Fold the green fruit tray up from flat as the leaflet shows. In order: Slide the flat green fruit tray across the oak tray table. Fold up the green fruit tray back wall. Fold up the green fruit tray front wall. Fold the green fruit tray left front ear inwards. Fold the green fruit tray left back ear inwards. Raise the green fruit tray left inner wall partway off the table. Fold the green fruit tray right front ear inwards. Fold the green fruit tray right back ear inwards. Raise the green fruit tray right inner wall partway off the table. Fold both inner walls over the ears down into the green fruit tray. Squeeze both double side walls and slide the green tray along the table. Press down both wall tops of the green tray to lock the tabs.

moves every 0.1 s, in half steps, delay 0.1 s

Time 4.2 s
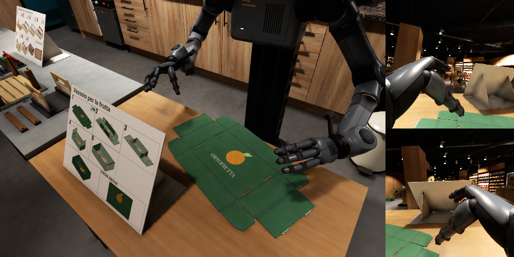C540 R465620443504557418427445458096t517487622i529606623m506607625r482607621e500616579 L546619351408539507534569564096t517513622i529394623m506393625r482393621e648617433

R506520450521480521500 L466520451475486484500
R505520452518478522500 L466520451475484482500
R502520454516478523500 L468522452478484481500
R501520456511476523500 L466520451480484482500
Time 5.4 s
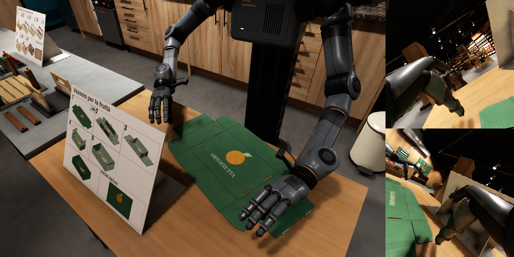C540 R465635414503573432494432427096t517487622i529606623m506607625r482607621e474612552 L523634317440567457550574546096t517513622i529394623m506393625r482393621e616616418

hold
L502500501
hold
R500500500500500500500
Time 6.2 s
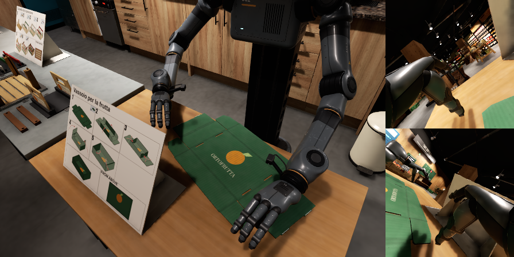C540 R465637412502571429502429429096t517487622i529606623m506607625r482607621e478616548 L520637313447571453553571547096t517513622i529394623m506393625r482393621e611614416

R502532496 L504536495
R501524498 L501530498
R502520501 L500526500
R502520501 L499520502
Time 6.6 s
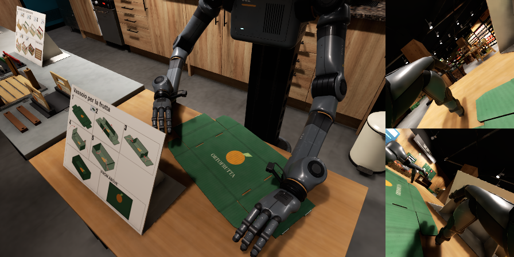C540 R465644411502571429502429429096t517487622i529606623m506607625r482607621e482621546 L521645312448571453553570548096t517513622i529394623m506393625r482393621e605615418

R501522498
R500520496
Lt501504499
Lt502504499
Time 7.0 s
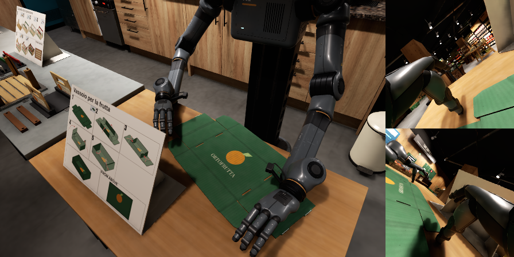C540 R466646411502571429502429429096t516489622i529606623m506607625r482607621e484622546 L521645313448571453553570547096t516510623i529394623m506393625r482393621e604615418

Rt501497499 L500516496t502505499
Rt501496499 Lt502506498
R509512491497496501500t501495498 L503512504t502506498
R527504490497492501500 L507506519499502502500t502507498
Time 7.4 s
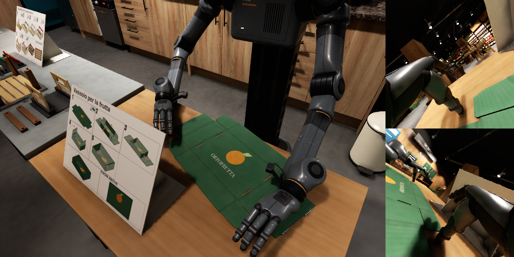C540 R466646412502572430502430428096t516490623i529606623m506607625r482607621e483621546 L521645313448571453553570547096t517510623i529394623m506393625r482393621e604615418

R537500491496492498500t503494498 L508502530499504502500t502508497
R537498493496494498500 L508502530500504500500t502509497e527516517
R524500500496496498500t504496499 L508504530500506500500t501509497
R504502511 L511504532499506502500
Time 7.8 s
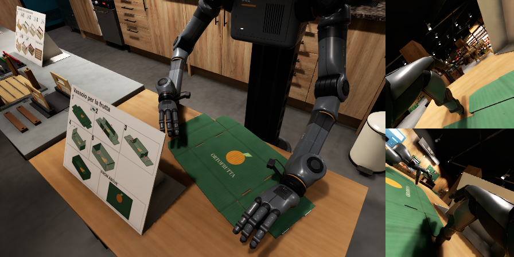C540 R472646410505572430506430429096t517486621i529606623m506607625r482607621e482621546 L522645318447571454554570546096t518512622i529394623m506393625r482393621e610618421

R489502524498502499500t502498500 L516506545500508500500
R481502535500504500500 L523506564500510500500
R480502542500504500500t499497499 L528506577502514501500
R480502542500504500500 L528506582502514501500
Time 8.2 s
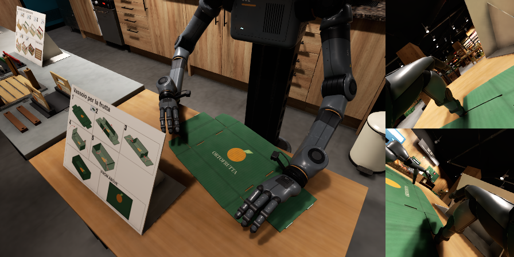C540 R471646415505571430505430429096t519488622i529606623m506607625r482607621e484621550 L525645327444571457557571542096t517513622i529394623m506393625r482393621e620621425

R481502540500504500500 L526508581500514500500
R482502538500504500500t498498499e520504532 L526508581500516500500
R484502539500504500500e521504530 L527508583502516501500t500504498
R484502539500504500500t498498499e518498533 L526508585502516501500
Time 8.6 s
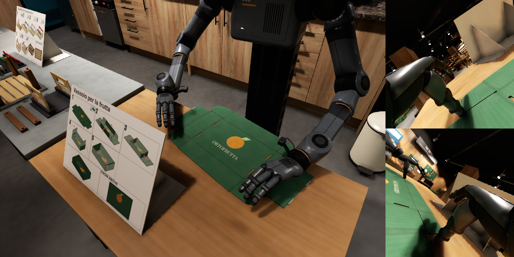C540 R467646423503571430503430429096t518487622i529606623m506607625r482607621e487620557 L531645345440571463561571536096t517514622i529394623m506393625r482393621e636622432

R486502535500504500500e513496528 L523508577502516501500
R490502526e512498521 L517506561502512501500
R493502514500502500500t499497499e507500512 L510506540502508501500t502504499
Re504500506 L504506520
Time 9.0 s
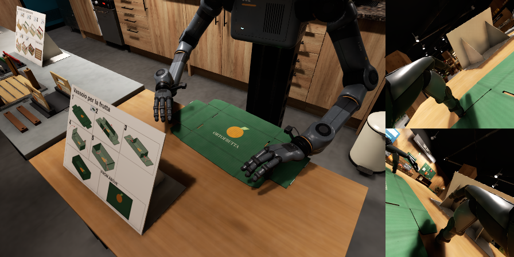C540 R464646431501571430501430429096t517487622i529606623m506607625r482607621e490620563 L536645360437571469564570530096t516514621i529394623m506393625r482393621e646622439

R487502498500504500500 L502506496500500500500
R468498498500508500500 L502502472500494500500
R461476499500510500500t499498499 L502480463502490501500
R469436496499508502500t499500500 L499440469t499502499
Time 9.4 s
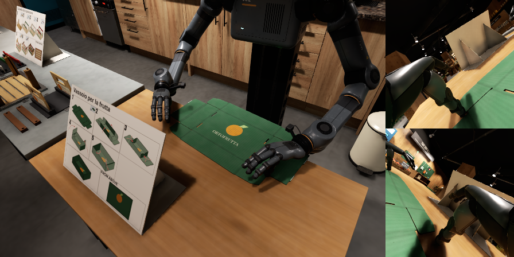C540 R461645432499571430499430429096t517486621i529606623m506607625r482607621e490620563 L537645360437571469564570530096t519515621i529394623m506393625r482393621e647621439

R484428497t500502501 L501430483499496502500t499498501
R497462501t501502501 L504462497t499496501
L502490501
hold
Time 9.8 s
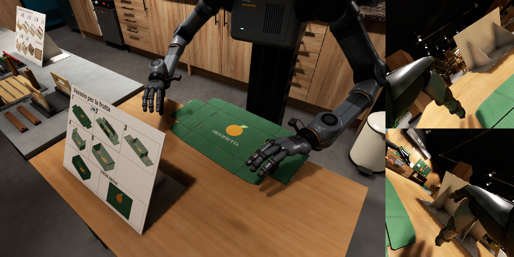C540 R456634431496571430497430429096t516486621i529606623m506607625r482607621e483614565 L537635356437571467563571533096t518515621i529394623m506393625r482393621e650615433

R499500497
hold
hold
hold
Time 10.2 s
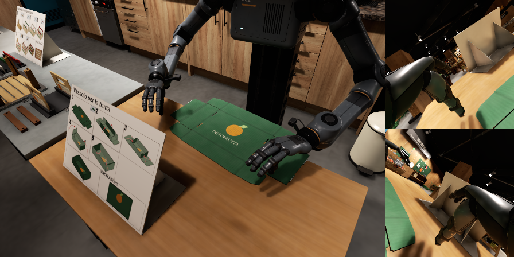C540 R456634431496571429497429429096t517487622i529606623m506607625r482607621e483614565 L537635356437571467563571533096t517513621i529394623m506393625r482393621e650615433

hold
R535500530500494500500
R569502559500486500500
R583504572500484500500 L499498502
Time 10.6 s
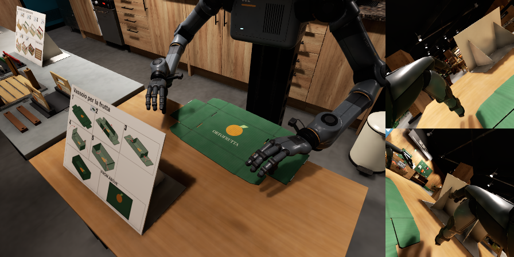C540 R461635435498571430499430429096t517487622i529606623m506607625r482607621e484613568 L537635355437571467563571533096t517513621i529394623m506393625r482393621e650615433

R583504572500484500500 L499498502
R584506571501484498500
R579506566501484498500
R572506558500484500500 L503500499
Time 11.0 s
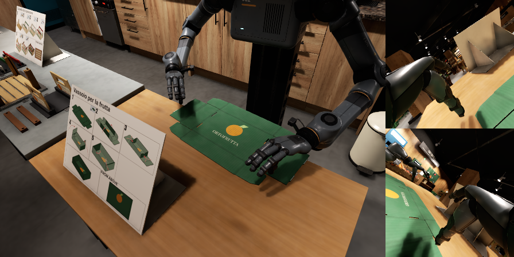C540 R480635451506571430507430429096t517487622i529606623m506607625r482607621e495610582 L537635356437571467562571533096t517513621i529394623m506393625r482393621e650616433

R564504552498486499500
R557506547499488497500e547484536
R552506544501490498500e543482531
R551508542500490500500
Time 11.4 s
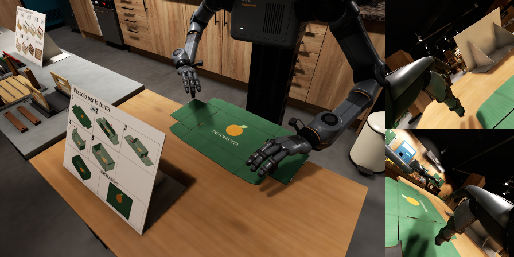C540 R493637462513571430513429431096t517487622i529606623m506607625r482607621e505605592 L537635356437571467562571533096t517513621i529394623m506393625r482393621e650615433

R552510540500488500500
R553516538500488500500
R548522534500490500500
R532538513501492498500
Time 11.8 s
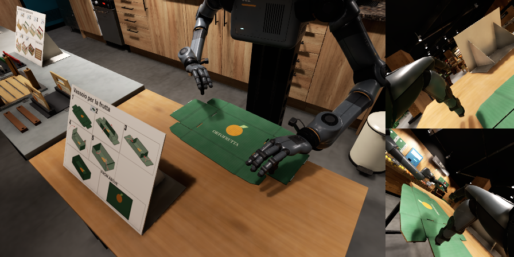C540 R505639470518571432519429432096t517487622i529606623m506607625r482607621e514601598 L537635356437571467562571533096t517513621i529394623m506393625r482393621e650616433

R512548493501494498500
R494532480500498500500
R483512474
R478500476500504500500
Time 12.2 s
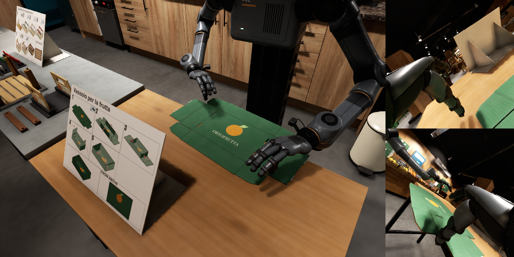C540 R507647469521571432521429433096t517487622i529606623m506607625r482607621e515604596 L537635356437571467563571533096t517513621i529394623m506393625r482393621e650615433

R476500480500506500500
R475500482500506500500
R475500484500506500500
R474500485500508500500
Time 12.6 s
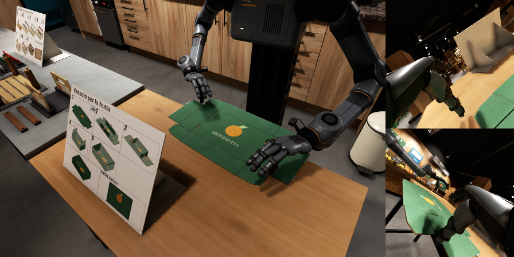C540 R501647464518571431518429432096t517487622i529606623m506607625r482607621e511607592 L537635356437571467562571533096t517513621i529394623m506393625r482393621e650615433

R476500486500508500500 L497500501
R485500491
R496500500
R503500517500502500500 L502500501
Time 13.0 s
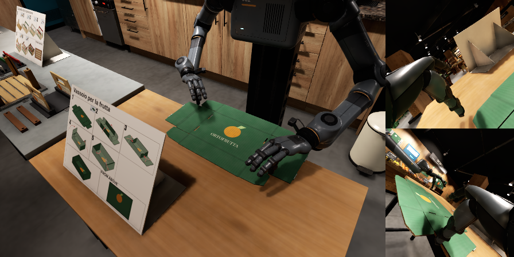C540 R497647462516571431515429431096t517487622i529606623m506607625r482607621e510609591 L537635356437571467562571533096t517513621i529394623m506393625r482393621e650616433

R508500530
R507500523500502500500
R503500508
hold
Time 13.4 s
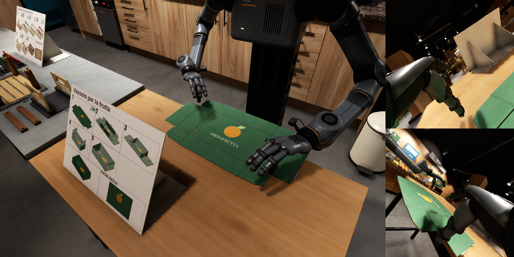C540 R498647466515571431514429431096t517487622i529606623m506607625r482607621e514607593 L537634356437571467562571533096t517513621i529394623m506393625r482393621e650616433

hold
hold
hold
hold
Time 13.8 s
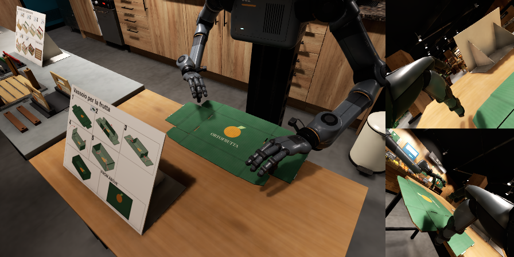C540 R498647466515571431514429431096t517487622i529606623m506607625r482607621e514607594 L537635356437571467562571533096t517513621i529394623m506393625r482393621e650616433

R502502501
hold
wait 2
Lt499501500i500498499
Lt499506498i501492496m500495498r500498499
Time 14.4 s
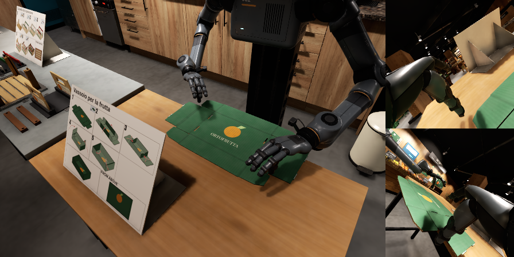C540 R498647466515571431514429431096t517487622i529606623m506607625r482607621e514607594 L537635356437571467562571533096t517513621i529394623m506393625r482393621e650616433

Lt499515492i502486492m500487492r499492495
Lt500520488i502480487m500484489r498485491
Lt500518487i502480484m500485488r498484489
Lr498485488
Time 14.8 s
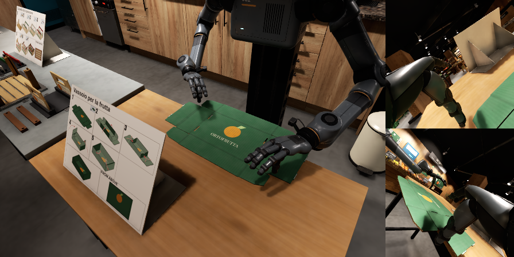C540 R498647466515571431514429431096t517487622i529606623m506607625r482607621e514607594 L537635356437571467562571533096t517529613i531379616m506380616r481382615e650616433

Lm500491493
Lr499494494
hold
R510500520497506501500t500505502i499495501m500494500r500495500 L498500510498506495500m500499499
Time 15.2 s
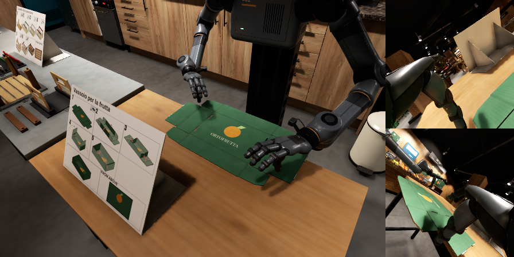C540 R498647466515571431514429431096t517487622i529606623m506607625r482607621e514607594 L537635356437571467562571533096t516537607i532370606m506369608r480370604e650616433

R531502557491516500500t500511502i499489501m500489500r501489500e615480528 L494502526498518486500r500499500
R554502572484520497500t500511502i499489501m500488500r501488500e657472523 L495502539499528479500
R573508561481514498500t500510500i499488500m500488500r501489500e648470506 L497504545498530477500
R580514527480506500500t499511500i499489500m500488500r501488500e605484488 L495508544498530477500
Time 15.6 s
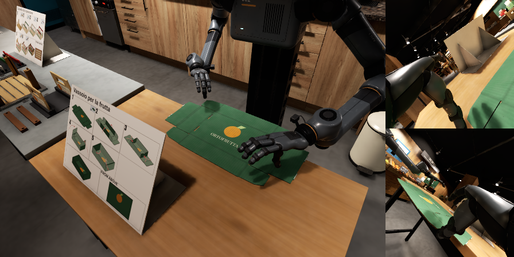C540 R506648478508565424506424436081t517497624i528595625m506596625r483596621e534603598 L536635362441577475574563522096t516537607i532370606m506369607r479369604e654608427

R582520490481498498500t499510500i500496500m500495500r500495500e561506478 L493508543498528477500
R577522463486494498500t500505500i500496500m500495500r500495500e531522472 L494508541500528478500e500448462
R570520449492494498500t501500500i500499500m500499500e519528469 L493506543500530478500
R564518444t500506500i500494500m500497500e518530466 L492506545498530477500
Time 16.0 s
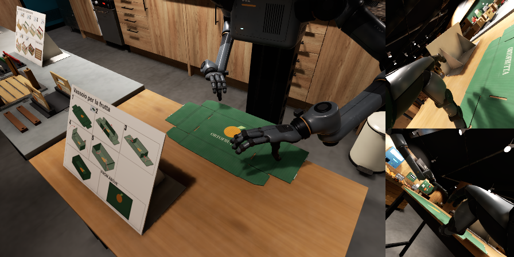C540 R523651474508555417506416445063t517507624i527587625m506587625r484587621e551603594 L535638372451586485587550503096t516537607i532370606m506369607r479369604e656595418

R559518440t500501500i500499500e517532464 L492504545497530479500
R543514452500498500500t500506500i500497500m500498500r500499500e512524470 L490506544499528479500
R520504476t500499500i500501500m500499500 L490506544500530478500
Ri500501500 L489506546498530477500
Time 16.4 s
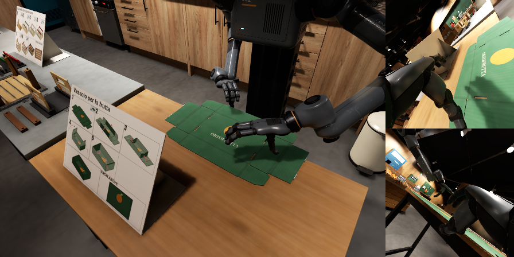C540 R534655463510554417507416446057t517510624i527584625m506585625r484586621e555609586 L534640382464593492592535483096t516537607i532370606m506369607r479369604e653585410

L490508549498530477500
L491510547500528478500
L492510545500528478500
L491510547498530477500
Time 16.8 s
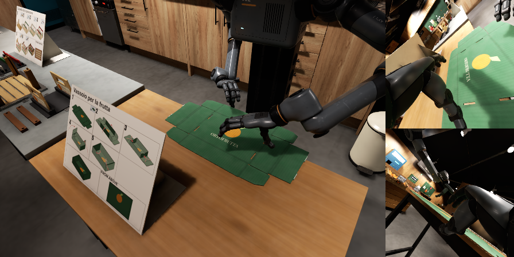C540 R534655463510554417507416446059t517509624i527585625m506585625r484585621e555609586 L532642393479598497591518462096t516537607i532370606m506369607r479369604e646580404

L491512547498530477500
L491518547498528477500
L493526548498528477500
L496540542500524482500
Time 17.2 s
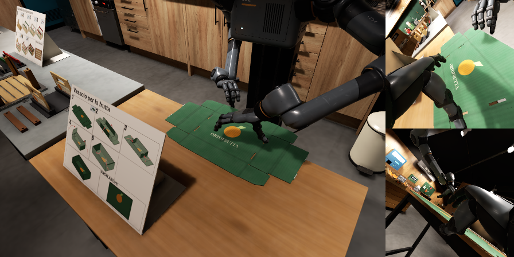C540 R534655463510554417507416446059t517509624i527585625m506585625r484585621e555609586 L531646403496600498582502443096t516537607i532370606m506369607r479369604e636579400

L499560530499516488500
L503562517499508493500
L501544507501502498500
L499528502
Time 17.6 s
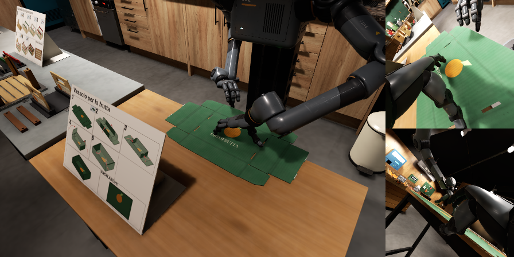C540 R534655463510554417507416446059t517509624i527585625m506585625r484585621e555609586 L531657408504600497575495434096t516537607i532370606m506369607r479369604e628583399

L500522500
L503522499
R498502499 L500518500m500501502
Lm500502503
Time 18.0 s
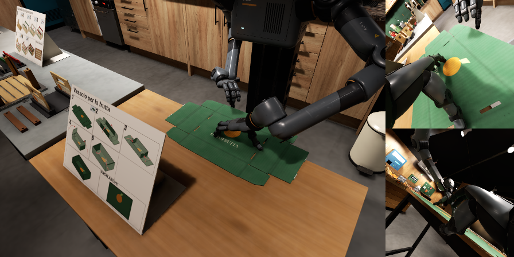C540 R535655463510554417507416446059t517509624i527585625m506585625r484585621e555609586 L531660408501600499575499434096t516537607i532370606m506367605r479369604e628586400

L499514502i500501501m500502504
hold
Lm500503505
Lt501501499
R495500497 Lm500504505
